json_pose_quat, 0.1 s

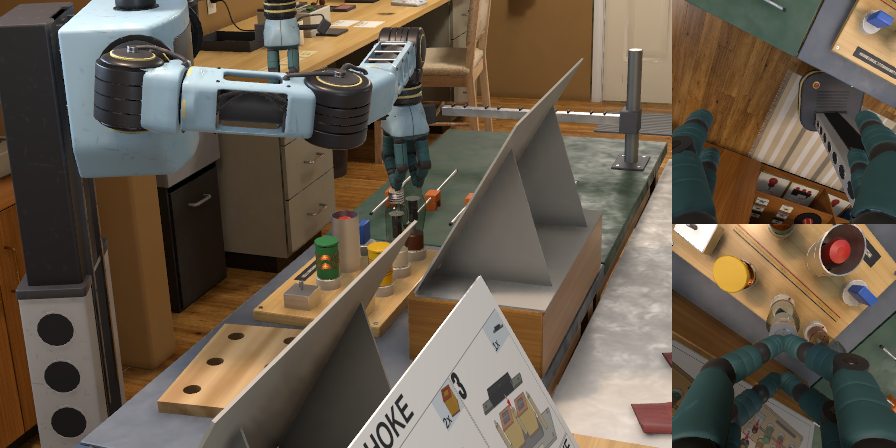R 471 42 186, 0 2 -100, -26 96 2, 0, tips 18 -6 130, 19 5 130, -19 2 130, -19 -8 130. L 272 334 285, 0 0 -100, 0 -100 0, 112, tips 19 66 131, 19 -66 131, -19 -66 131, -19 66 131. Base. Camera 343 -1697 754, 0 94 -34, 100 -2 -5
{"right": {"position": [0.471, 0.042, 0.186], "rotation": [0.002, -0.132, 0.991, 0.008], "gripper": 0.000, "thumb": [0.018, -0.006, 0.130], "index": [0.019, 0.005, 0.130], "middle": [-0.019, 0.002, 0.130], "ring": [-0.019, -0.008, 0.130]}, "left": {"position": [0.272, 0.334, 0.285], "rotation": [0.001, -1.000, 0.000, 0.001], "gripper": 0.112, "thumb": [0.019, 0.066, 0.131], "index": [0.019, -0.066, 0.131], "middle": [-0.019, -0.066, 0.131], "ring": [-0.019, 0.066, 0.131]}, "base": [0.000, 0.000, 0.000]}

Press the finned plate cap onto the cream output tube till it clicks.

{"right": {"position": [0.472, 0.042, 0.178], "thumb": [0.018, 0.007, 0.123], "index": [0.019, -0.016, 0.117], "middle": [-0.019, -0.019, 0.117], "ring": [-0.019, 0.014, 0.118]}, "left": {"position": [0.272, 0.333, 0.285]}}
